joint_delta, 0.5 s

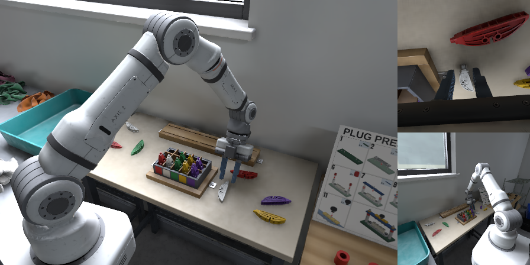R joints 33 47 96 -11 60 164, 447 -296 31, -42 6 -91, -16 -99 0, 30. Torso joints 533. Base. Camera -243 -420 688, 78 25 -57, 31 -95 0

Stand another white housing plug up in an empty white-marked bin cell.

R502512506496486503483 B500500500
